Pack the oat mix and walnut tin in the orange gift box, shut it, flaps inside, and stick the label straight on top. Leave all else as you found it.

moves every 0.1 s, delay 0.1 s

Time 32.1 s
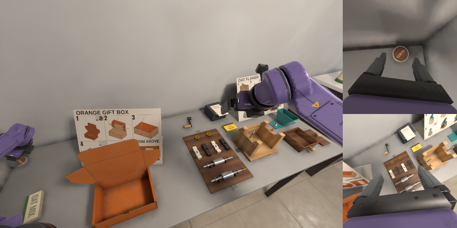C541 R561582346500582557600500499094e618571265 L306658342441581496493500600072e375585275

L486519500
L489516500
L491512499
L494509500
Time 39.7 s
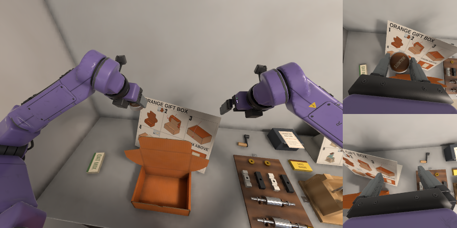C542 R560583346501582557600500499094e618572265 L468578353514581557597500476053e391574299

B503500538
R502500499 L503499500 B502500524
B499500510
R503500499 L503499499 B490500502
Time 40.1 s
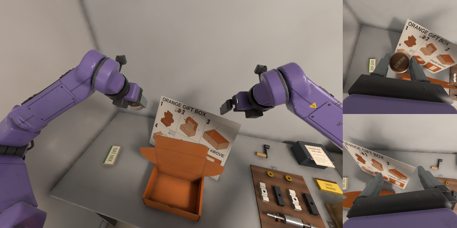C542 R561583346501582557600500499094e619572265 L469578353514581557597500476053e391574299

B476500503
L500498496 B461500506
B449500509
B440500511
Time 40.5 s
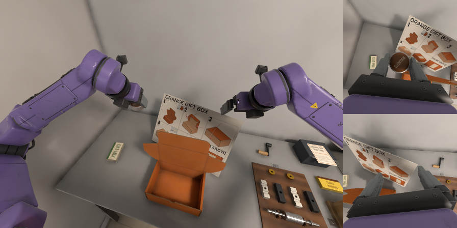C542 R561583346500582557600500500094e618572263 L469578352514582556597500476053e390574298

B435499513
B436499513
B441500511
B450500508
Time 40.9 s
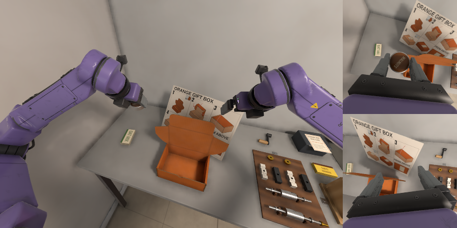C541 R561583346500582557600500499094e619572265 L469578353514581557597500476053e391574300

L501501502500500500500 B463500508
B478500506
hold
hold
